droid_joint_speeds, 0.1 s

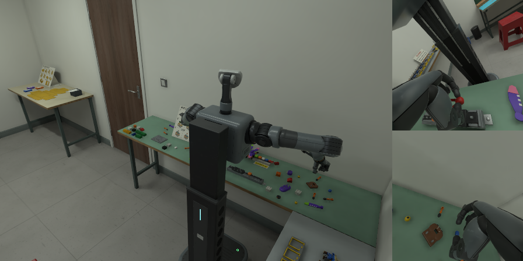R joints 24 95 -51 99 -126 36 -117, 498 -458 923, -1 0 -100, 91 -42 -1, 13, tips 17 26 107, 26 67 109, 6 44 75, -13 41 67. L joints 34 51 -59 121 91 -86 -87, 325 96 896, 0 0 -100, 90 44 0, 4, tips 17 -31 108, 25 -57 109, 6 -45 63, -14 -42 57. Torso joints 758. Base. Camera -988 -597 1889, 70 54 -46, 61 -79 0

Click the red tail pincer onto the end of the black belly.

[0.00, -0.01, 0.00, -0.01, 0.01, -0.01, -0.01, 0.86, 0.000, 0.000, 0.000, 0.000, 0.000, 0.000, 0.000, 0.000, 0.000, 0.000, 0.000, 0.000, 0.46, -0.95, -0.30, -0.59, -0.12, -0.19, 0.25, 1.00, 0.000, 0.000, 0.000, 0.000, 0.000, 0.000, 0.000, 0.000, 0.000, 0.000, 0.000, 0.000, 0.000, 0.000, 0.000, 0.00]
